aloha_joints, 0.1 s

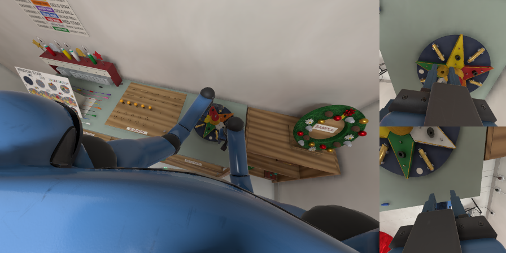R joints -18 0 110 0 -110 18, 411 -104 128, -1 0 -100, 0 -100 0, 37. L joints -19 24 77 0 -101 105, 554 51 124, 0 0 -100, 100 -8 0, 29. Torso joints 775. Base. Camera 91 17 881, 44 12 -89, 27 -96 0
[-0.336, 0.422, 1.340, -0.003, -1.761, 1.825, 0.30, -0.322, 0.007, 1.913, 0.004, -1.927, 0.320, 0.40, 0.775, 0.000, 0.000, 0.000]

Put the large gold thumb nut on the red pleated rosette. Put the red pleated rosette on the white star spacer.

[-0.353, 0.465, 1.273, -0.004, -1.739, 1.990, 0.00, -0.321, 0.008, 1.912, 0.004, -1.926, 0.320, 0.40, 0.775, 0.000, 0.000, 0.000]
